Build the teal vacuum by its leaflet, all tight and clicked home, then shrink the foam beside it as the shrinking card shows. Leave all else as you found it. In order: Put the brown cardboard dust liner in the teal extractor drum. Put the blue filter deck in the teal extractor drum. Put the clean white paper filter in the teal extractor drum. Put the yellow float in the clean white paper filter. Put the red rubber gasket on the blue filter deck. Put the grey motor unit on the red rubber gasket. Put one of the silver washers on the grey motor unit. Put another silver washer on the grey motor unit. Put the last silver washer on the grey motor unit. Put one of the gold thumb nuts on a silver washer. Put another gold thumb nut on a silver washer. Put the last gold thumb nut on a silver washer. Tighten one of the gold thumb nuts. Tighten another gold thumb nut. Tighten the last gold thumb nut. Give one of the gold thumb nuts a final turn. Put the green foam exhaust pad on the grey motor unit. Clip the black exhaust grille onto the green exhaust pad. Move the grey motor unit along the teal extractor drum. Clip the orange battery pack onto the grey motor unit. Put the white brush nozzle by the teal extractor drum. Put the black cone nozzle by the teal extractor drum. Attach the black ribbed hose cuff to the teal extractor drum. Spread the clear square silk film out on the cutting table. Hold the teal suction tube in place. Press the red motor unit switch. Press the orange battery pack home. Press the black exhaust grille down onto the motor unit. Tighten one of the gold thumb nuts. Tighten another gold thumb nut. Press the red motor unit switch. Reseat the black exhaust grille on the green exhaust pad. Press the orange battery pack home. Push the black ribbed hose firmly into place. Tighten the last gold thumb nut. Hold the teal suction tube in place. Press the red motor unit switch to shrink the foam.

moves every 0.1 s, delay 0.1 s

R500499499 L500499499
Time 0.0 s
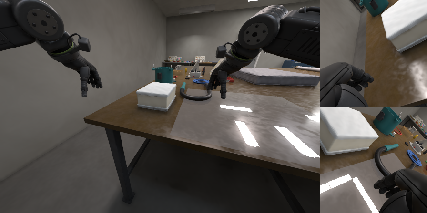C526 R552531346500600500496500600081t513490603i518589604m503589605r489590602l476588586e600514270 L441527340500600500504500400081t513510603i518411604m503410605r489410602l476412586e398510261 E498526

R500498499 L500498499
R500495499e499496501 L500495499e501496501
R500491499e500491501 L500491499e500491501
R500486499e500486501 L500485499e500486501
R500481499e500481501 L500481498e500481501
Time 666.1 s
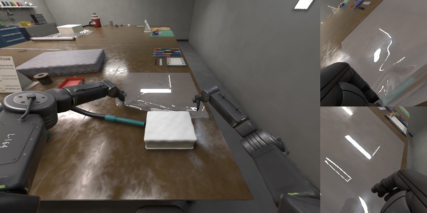C543 R563627387500600500501500600072t512497604i518581607m503582605r490582603l477582589e588587292 L435622392500600500499500400000t512469606i514459605m504460606r489462602l477460592e411553301 E500543

hold
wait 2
R500499499
R500505499
R500518499
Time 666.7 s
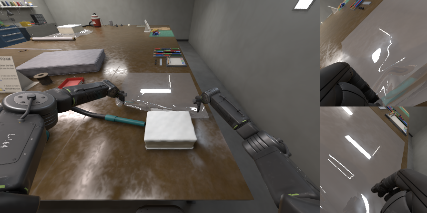C543 R563628386500600500501500600072t512497604i518581607m503582605r490582603l477582589e588588291 L435622392499600500499500400000t512469606i514459605m504460606r489462602l477460592e411553301 E500543

R500525499
R500523499
R501518499
R500514498
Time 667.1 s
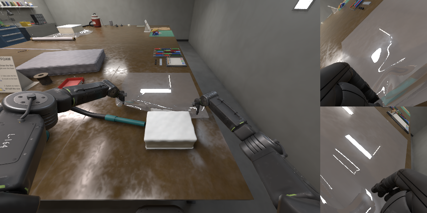C543 R563635386500600500501500600072t512497604i518581607m503582605r490582603l477582589e587590291 L435622392499600500499500400000t512469606i514459605m504460606r489462602l477460592e411553301 E500543

R500511499
hold
Ri500502499
Ri500502499
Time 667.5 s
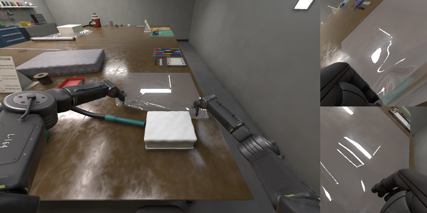C543 R563639386500600500501500600072t512497604i518581607m503582605r490582603l477582589e586592290 L435622392500600500499500400000t512469606i514459605m504460606r489462602l477460592e411553301 E500543

Ri500502499
Ri500502499
Ri500502499
Rt500502500m500498500r500499500l500499500
Rt500505500i500507498m500495500r500496500l500496502
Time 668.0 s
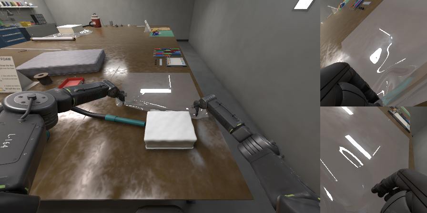C543 R563639386500600501501499600071t512497604i517580607m503581605r490582603l477581589e586592291 L435622392500600500499500400000t512469606i514459605m504460606r489462602l477460592e411554301 E500543

Rm500495500l500495502
Rt500505500m500495500r500496500l500495502
Rt500505500m500495500r500496500l500496501
R500501498499501500500t500505500m500495500r500496500l500494501
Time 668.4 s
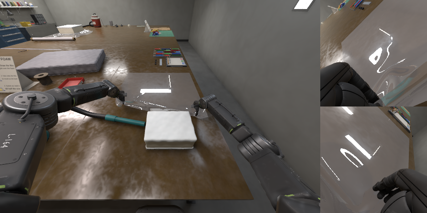C543 R563639386500600501501499600067t512502604i517585605m504576605r490577602l477575592e586592291 L435622392500600500499500400000t512469606i514459605m504460606r489462602l477460592e411554301 E500543

Rt500506500m500495500r500496500
Rt500505500m500495500r500496500l500496500
Rt500505500m500495500r500496500l500497500
Rt500505500m500495500r500495500l500497500
